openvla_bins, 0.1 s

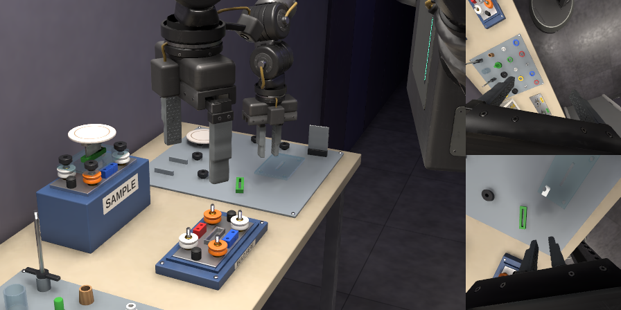R 78 -10 1564, -1 92 40, 94 -12 31, 22. L -44 -4 816, -1 91 41, 49 36 -79, 110. Camera 728, 1 -91 -41

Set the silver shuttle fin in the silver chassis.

138 122 141 129 112 120 50 128 128 128 128 128 128 255
